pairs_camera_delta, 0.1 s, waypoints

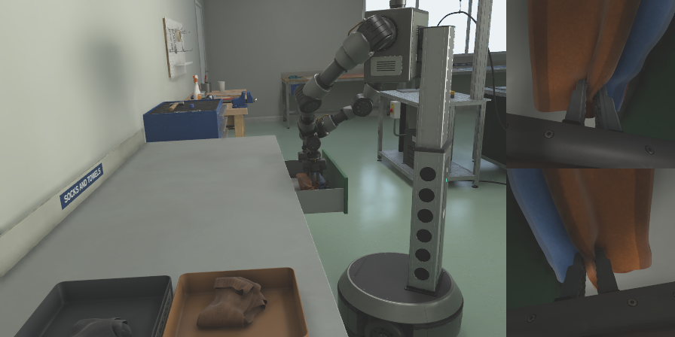R 303 28 2229, 11 96 27, -99 11 1, 14. L 306 74 2061, 11 96 27, 99 -11 0, 12. Base. Camera 1321, -5 -96 -27

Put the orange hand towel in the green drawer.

R: position x=-4 y=-9 z=-2 rotation rx=+0.2 ry=+1.7 rz=-5.8 grip=-7 | L: position x=-3 y=-9 z=-2 rotation rx=+0.1 ry=+1.5 rz=-5.6 grip=-6 | base forward=+0 left=+0 turn_left=+0.0
